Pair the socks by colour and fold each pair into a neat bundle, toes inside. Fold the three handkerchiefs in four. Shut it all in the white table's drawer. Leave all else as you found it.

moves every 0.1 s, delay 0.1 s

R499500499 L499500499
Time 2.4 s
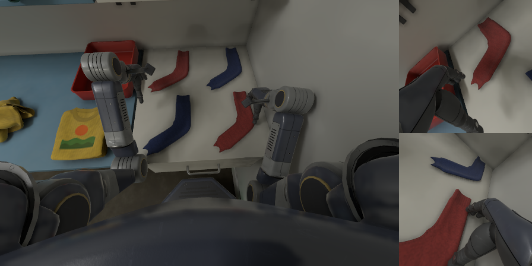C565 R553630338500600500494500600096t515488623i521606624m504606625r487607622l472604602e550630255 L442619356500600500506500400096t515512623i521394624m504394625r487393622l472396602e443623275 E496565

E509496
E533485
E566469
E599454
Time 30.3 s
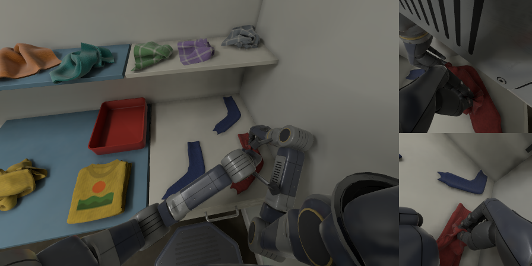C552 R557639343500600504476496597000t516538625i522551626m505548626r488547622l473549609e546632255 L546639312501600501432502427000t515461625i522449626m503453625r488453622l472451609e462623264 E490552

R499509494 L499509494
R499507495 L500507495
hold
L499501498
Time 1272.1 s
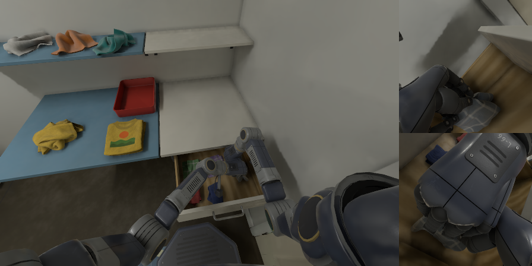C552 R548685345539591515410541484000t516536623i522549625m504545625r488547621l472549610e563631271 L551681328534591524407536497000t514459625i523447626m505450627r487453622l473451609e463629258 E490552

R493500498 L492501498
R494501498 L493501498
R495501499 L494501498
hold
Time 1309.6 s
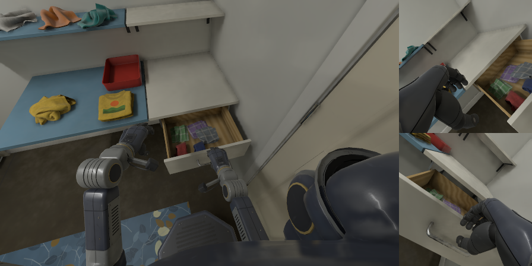C555 R514667329489591541476458587021t515529625i521565625m504565625r487565622l473567609e544616211 L452621324502594534493534406063t514492624i521415626m504414625r487414622l473412609e446632223 E485555

R499518499
R499518499
R498518500
R498518500
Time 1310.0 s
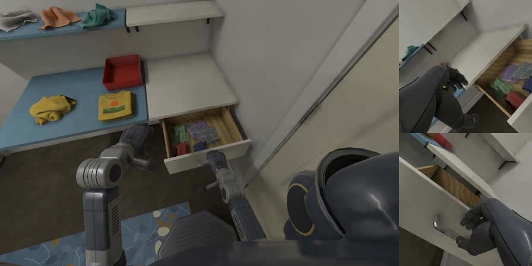C555 R514675329489591541475458587021t515529624i521565625m504565625r487565622l473567609e545618213 L452621324502594534493534406063t514492624i521415626m504414625r487414622l473412609e446632223 E485555

R498516501
R498514503
R498511504
R498508504
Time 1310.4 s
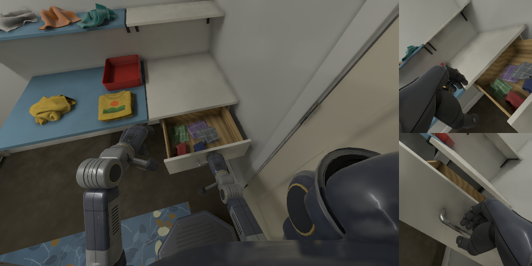C555 R513682330489591541476458587021t515529624i521565625m504565625r487565622l473567609e546620216 L452621324502594534493534406063t514492624i521415626m504414625r487414622l473412609e446632223 E485555

R498505502
hold
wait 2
Rt500505500i500495500m500495500r500494500l500495500
hold
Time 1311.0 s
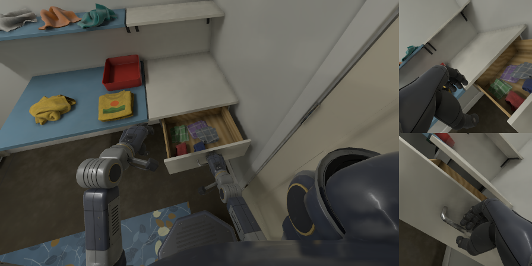C555 R513683331488590541476457587021t515529624i521565625m504564625r487565622l473567609e546621218 L452621324502594534493534406063t514492624i521415626m504414625r487414622l473412609e446632223 E485555

Rt500505500i500495500m500495500r500494500l500495500
Rt500505500i500495500m500495500r500494500l500494500
Rt500504500i500495500m500495500r500494500l500494500
Rt500504500i500495500m500495500r500499499l500494500
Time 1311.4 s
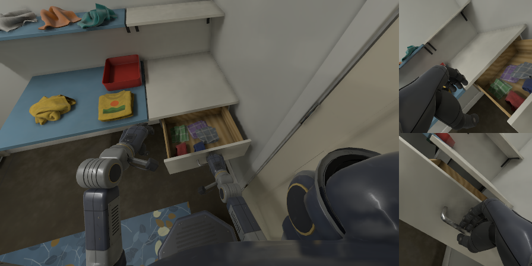C555 R513683331489591541476458587009t515535624i521559626m504559625r487559622l472561609e546621218 L452621324502594534493534406063t514492624i521415626m504414625r487414622l473412609e446632223 E485555

Rt500500499i500496500m500500499l500495500
Rt501513496i500493498m500496498r501496498
Rt503525489i499487494m501493496
Rt504534483i499482491m501489495r501495498
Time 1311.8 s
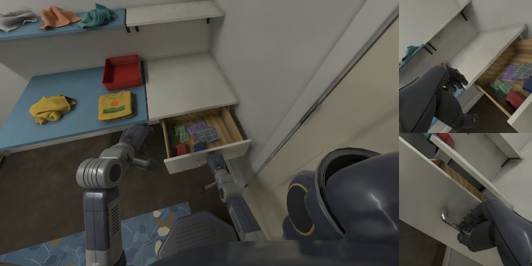C555 R513683331489591541475458587005t515537624i521556626m504557626r487558622l472554610e546621218 L452621324502594534493534406063t514492624i521415626m504414625r487414622l473412609e446632223 E485555

Rt504532484r501494498
Ri498482492m500489495l501498499
Rl501497499
hold
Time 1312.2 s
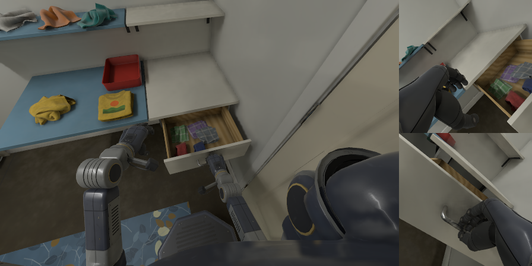C555 R513684331489591541475458587000t516539623i526554625m504555625r488557622l472553609e545621218 L452621324502594534493534406063t514492624i521415626m504414625r487414622l473412609e446632222 E485555

Rm501491496l501498499
hold
Rt504531484i493483491l501498499
hold
hold
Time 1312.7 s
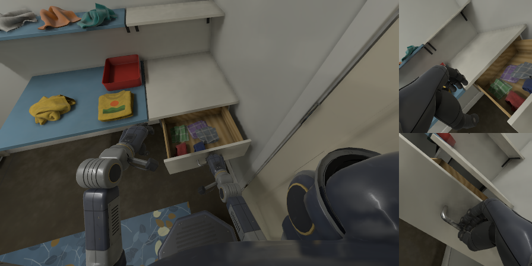C555 R513684331489591541475458587000t516539623i524554625m505555625r488557622l472553609e545621218 L452621324502594534493534406063t514492624i521415626m504414625r487414622l473412609e446632222 E485555

Ri503484493m500491495r500494497l503498499
hold
Re509500500
hold
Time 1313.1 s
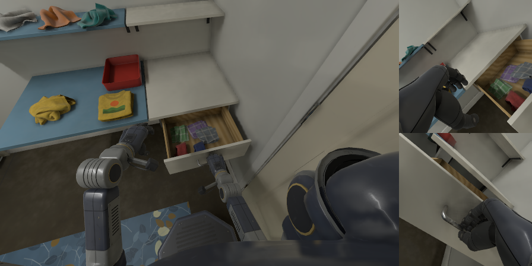C555 R513684331489591540475458587000t516540623i521554625m504554625r487557622l473554609e546621218 L452621324502594534493534406063t514492624i521415626m504414625r487414622l473412609e446632222 E485555

R498497498
R497497501t503529485i498483492r501494498l501499499e507502503
R496497505
R494496510
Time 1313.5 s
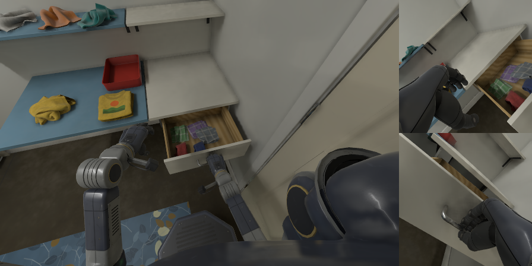C555 R513685331489591540475459587000t516540623i522553625m504554625r487557621l473554609e547622219 L452621324502594534493534406063t514492624i521415626m504414625r487414622l473412609e446632222 E485555

R493495515i499487494m500495497
R493494520t504530485i499490495m500499499r500498500
R492494522i499491496r500499500l499500500
R492494523
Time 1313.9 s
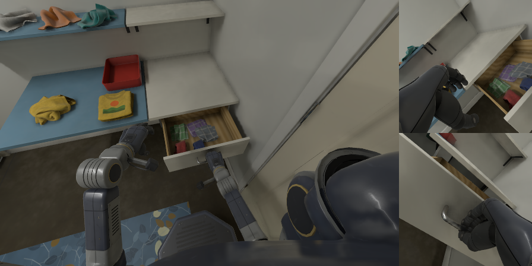C555 R512685336489591540475459588000t515540623i521549623m504549622r488553621l474554608e547624223 L452621324502594534493534406063t514492624i521415626m504414625r487414622l473412609e446632223 E485555

R492494523r500498499
R492494522l500498500
R493494522m500499500
R493494522
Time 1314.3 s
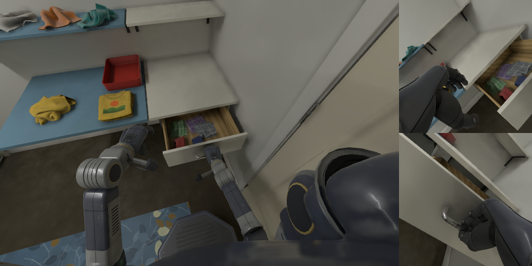C555 R509685344489591540475459588000t515540623i520550623m504550623r488553621l473554609e546627230 L452621324502594534493534406063t514492624i521415626m504414625r487414622l473412609e446632223 E485555

R492494522l500497499
R492494522
R493494522t505531484
R493494522
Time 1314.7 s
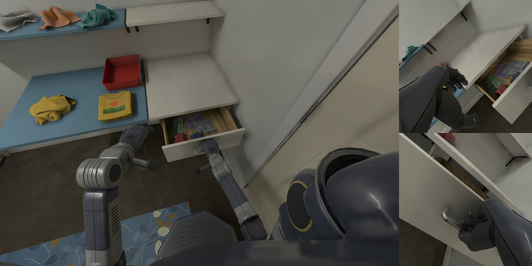C555 R507685352489591540475459588000t515540623i520550623m504550623r488553621l473554609e546630237 L452621324502594534493534406063t514492624i521415626m504414625r487414622l473412609e446632223 E485555

R492494522
R492494523l499497500
R493494523
R493494522
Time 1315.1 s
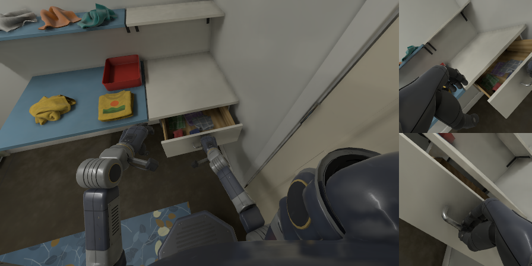C555 R505685358489591540475459588000t515540623i520550623m504550623r488553621l473554609e547631246 L452621324502594534493534406063t514492624i521415626m504414625r487414622l473412609e446632223 E485555

R493494522l500496499
R493494522m500501500r500499500
R493494522i500491496l500496499
R493494522
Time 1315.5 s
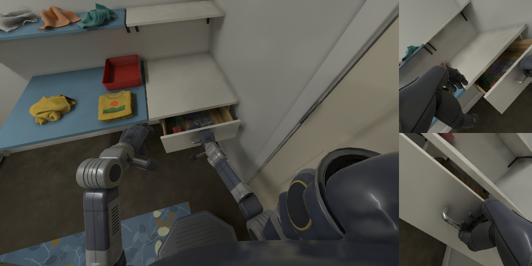C555 R503685367490591540475459588000t515540623i520550623m504550623r487553621l472553609e550632255 L452621324502594534493534406063t514492624i521415626m504414625r487414622l473412609e446632223 E485555

R493494522m500496498r500498499
R493494522i499492496
R493495522
R493495522r501499500
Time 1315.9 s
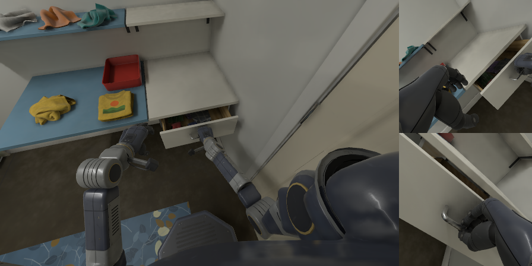C555 R501685374490591540474459587000t515540623i521549623m504549622r487552621l473553609e551632264 L452621324502594534493534406063t514492624i521415626m504414625r487414622l473412609e446632223 E485555

R493494521
R493494521
R493494522
R493494522
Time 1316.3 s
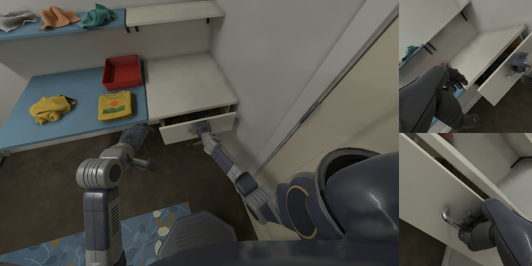C555 R499685382490591540474459587000t515540623i521549623m504549622r488552621l473553609e550631273 L452621324502594534493534406063t514492624i521415626m504414625r487414622l473412609e446632223 E485555

R493495521i499493497
R493495520
R494495518
R495494515
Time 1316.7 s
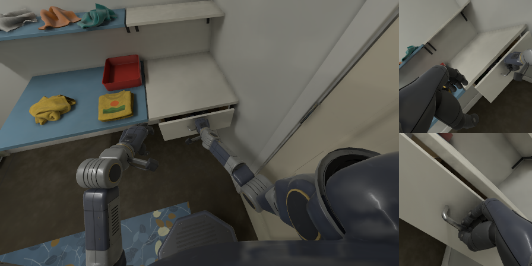C555 R497685389490591540474459587000t515540623i521550623m504549622r488552621l472553609e548629281 L452621324502594534493534406063t514492624i521415626m504414625r487414622l473412609e446632223 E485555

R495494512i499489494
R496494509
hold
Ri499490495
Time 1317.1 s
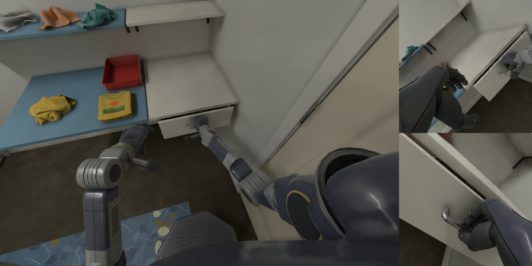C555 R496685392490591540475459587000t515540623i520549623m504549622r488552621l472553609e547627284 L452621324502594534493534406063t514492624i521415626m504414625r487414622l473412609e446632222 E485555

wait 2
Rt505530485
R497494506
R497494508r499500500
R497494509
R497494509l500496499
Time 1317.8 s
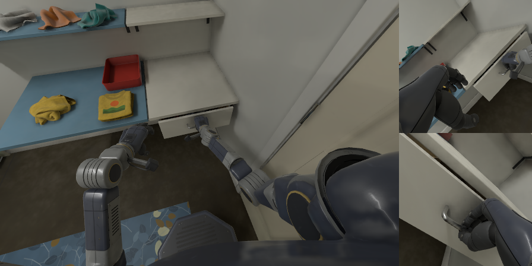C555 R496685392490591540474459587000t515540623i520549623m504549622r488552621l472553609e546627285 L452621324502594534493534406063t514492624i521415626m504414625r487414622l473412609e446632223 E485555

R497493509r501496499l499496499
R497493509501501502500
R497493510r501497499
R497493510l500497499
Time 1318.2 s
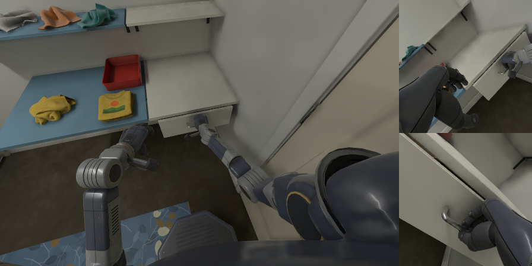C555 R495685394490591540475458587000t515539623i520549623m504549622r488551621l472553609e545626287 L452621324502594534493534406063t514492624i521415626m504414625r487414622l473412609e446632222 E485555

R497493509
R497493509
R497492509
R497492509
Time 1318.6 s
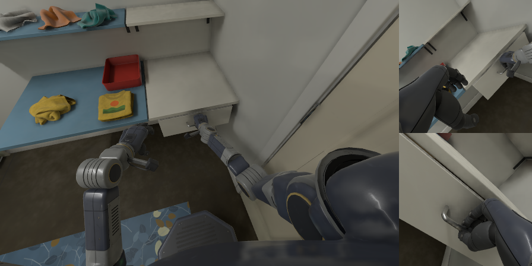C555 R495685396490591540475458587000t515539623i520549623m504549622r488550621l472553609e544625289 L452621324502594534493534406063t514492624i521415626m504414625r487414622l473412609e446632222 E485555

R496492510501501503500
R496492510l499497499
R497492509
R497492509t504531485m500499499
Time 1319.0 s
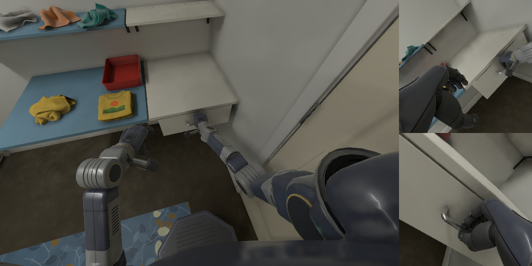C555 R494685398489591540475458587000t515539623i520549623m504549622r488550621l472553609e543625290 L452621324502594534493534406063t514492624i521415626m504414625r487414622l473412609e446632222 E485555

R496491510
R496491510
R496491511t505532483m500499499r500498499l501499500
R496491512
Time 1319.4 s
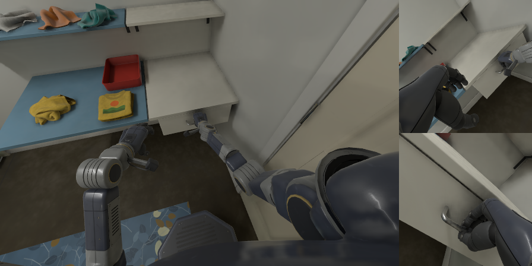C555 R494685399489591540475458587000t515538624i520548622m504548622r488550621l472552609e542624292 L452621324502594534493534406063t514492624i521415626m504414625r487414622l473412609e446632222 E485555

R499501499500500500500r500498499
R499500499
R499499501t504530485i500489495m501497499l501496499
Rt505529486m501498500r500497499l501495498
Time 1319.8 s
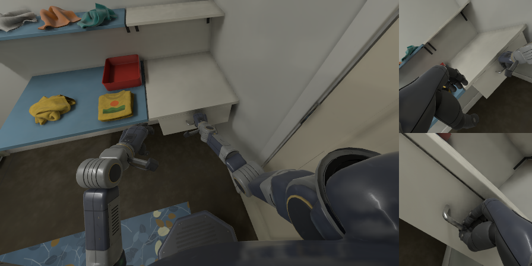C555 R494686399489591541475458587000t514541622i520549623m504548622r488549620l472555610e541624291 L452621324502594534493534406063t514492624i521415626m504414625r487414622l473412609e446632222 E485555

hold
Rm500498499l502494498
R499500499500500500500l502495498
Rt505530485m500497498
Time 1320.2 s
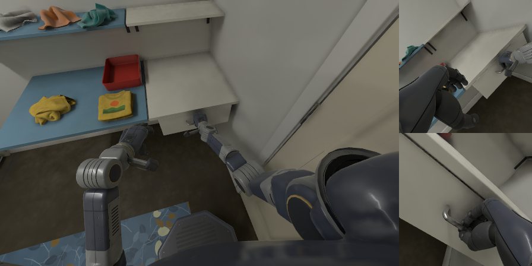C555 R494686399489591540475458587000t514541623i521548623m505548622r487548620l472555610e541624291 L452621324502594534493534406063t514492624i521415626m504414625r487414622l473412609e446632222 E485555

Rr501497499
Ri498488494
R499500499500500500500m500497499
hold
Rt506530484r500499499l502496499
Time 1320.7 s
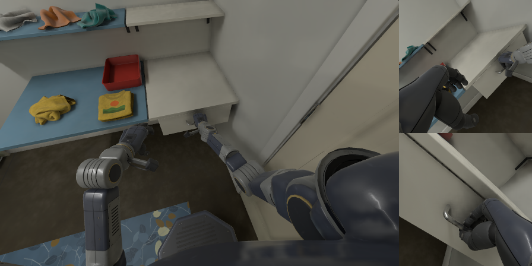C555 R494686399489591540473458587000t514542623i517550623m505548622r488548621l472555610e542624291 L452621324502594534493534406063t514492624i521415626m504414625r487414622l473412609e446632222 E485555

Rt505529484i503488494
Rt505527485i503489494
Rt502512494i500496498m500499499r500499500l501498499
Rt498496500i494504501m500501500r500499500l500499500
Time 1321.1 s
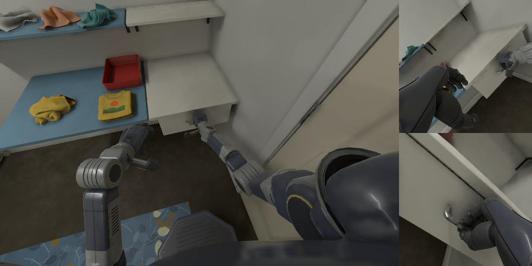C555 R494686399489591540473458587000t515543622i524548623m504548623r488548620l472556610e542624291 L452621324502594534493534406063t514492624i521415626m504414625r487414622l473412609e446632222 E485555

Rt498494500i494505501m500502500r500501500l499501500
Rt499494500i497505501m500504501r500503500l500502500
Rt499495500i499505501m500505501r500505500l501503500
R500500499t500491501i500510501m500513502r500513500l500508499
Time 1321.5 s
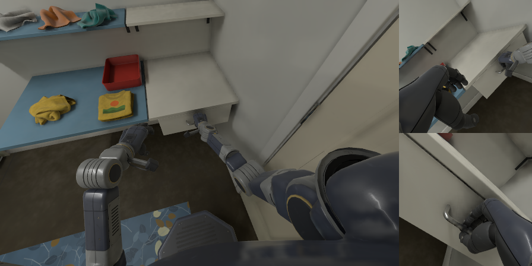C555 R494686399489591540474458587000t513538622i518553624m504549622r488549621l472556610e542624291 L452621324502594534493534406063t514492624i521415626m504414625r487414622l473412609e446632222 E485555

Ri501509501m500514502r500510500l501506499
Rt502494502i502508501m499517503r500510501l500506499
Rm499517503r500506501l500505500
Ri502502501m499516503
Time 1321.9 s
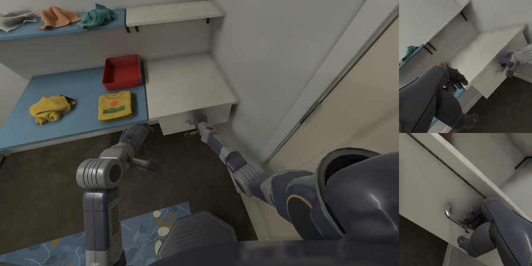C555 R494687398489591540474458587016t513529623i519563625m504557623r488561621l473564609e542624291 L452621324502594534493534406063t514492624i521415626m504414625r487414622l473412609e446632222 E485555

Ri501501500m500516502
hold
R498495505t500501500m500514502
R497492506500501501500i500499500m499514502
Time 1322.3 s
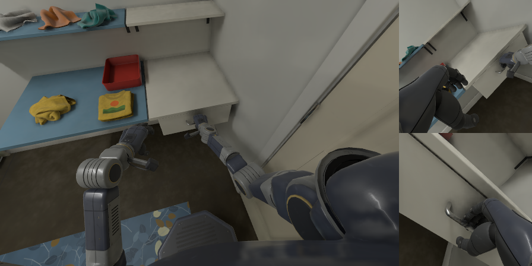C555 R494687397489591540474458587021t515528624i521565626m504563624r487565621l473567609e542625290 L452621324502594534493534406063t514492624i521415626m504414625r487414622l473412609e446632223 E485555

R498492505500502501500
R498493504500501501500
R498495503
R498495502
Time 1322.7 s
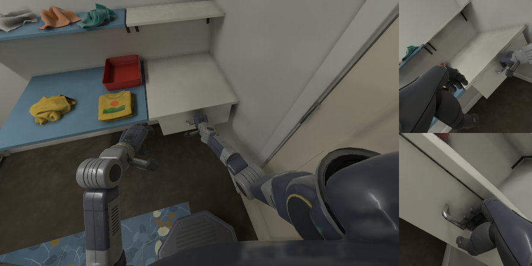C555 R495685397489590541477457587022t515529624i521564626m504567625r487565622l473567609e543625289 L452621324502594534493534406063t514492624i521415626m504414625r487414622l473412609e446632223 E485555

R498494501m499509501
R498492500m500507501
R499490499m500505501
R500489497m500503501
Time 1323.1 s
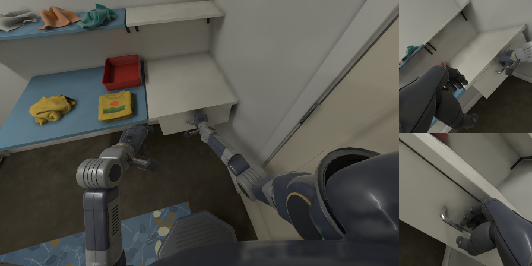C555 R495682396488590541477457587024t515529624i521564626m503570626r487565622l473567609e545626288 L452621324502594534493534406063t514492624i521415626m504414625r487414622l473412609e446632222 E485555

R500487495m500502501
R500483493m500500501
R501483491m500498500
R501483491m500494499
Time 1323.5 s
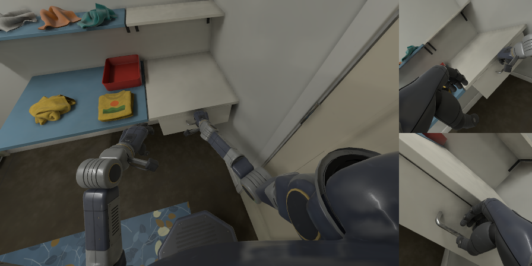C555 R495676394488590541476457587025t515529624i521564626m504572627r487565622l473568609e548627286 L452621324502594534493534406063t514492624i521415626m504414625r487414622l473412609e446632222 E485555

R501487493m500494498
R500494496
hold
Rm500499500
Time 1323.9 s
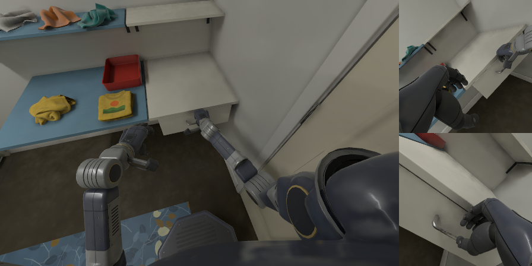C555 R496671392488591541476458587022t515529624i521564626m504566625r487565622l473568609e551628283 L452621324502594534493534406063t514492624i521415626m504414625r487414622l473412609e446632222 E485555

Rt500499500i500502500m501500500r500501500l500501500
R500497497t500491500i500510500m500509500r500510500l500509500
R502492493499500500500t500482500i500518500m500516500r500515500l500514500
R505486488t501476500i500524500m500520501r500522500l499520500
R507481484499500499500t500477500i500522500m500523500r500518501l500519497
